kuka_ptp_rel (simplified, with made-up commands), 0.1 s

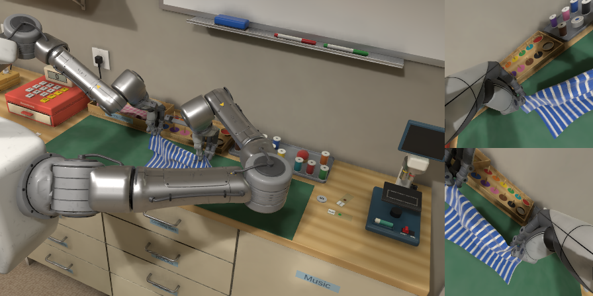R joints 59 75 -50 112 -115 71 -131, 590 -276 88, -5 0 -100, 100 5 -5, 0, tips 17 42 135, 27 55 136, 6 58 136, -11 51 132. L joints 101 31 -96 109 61 -71 106, 621 -82 98, -5 0 -100, -100 5 5, 0, tips 19 -50 132, 25 -62 136, 6 -57 135, -11 -54 131. Torso joints 607. Base. Camera -387 -719 851, 77 30 -56, 40 -91 7

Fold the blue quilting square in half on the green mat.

R: PTP_REL {A1 -0.28, A2 -0.91, A3 -0.43, A4 -1.52, A5 -0.63, A6 -0.75, A7 -0.70}
L: PTP_REL {A1 -1.00, A2 -0.52, A3 -0.34, A4 -1.92, A5 -0.51, A6 1.04, A7 -1.06}
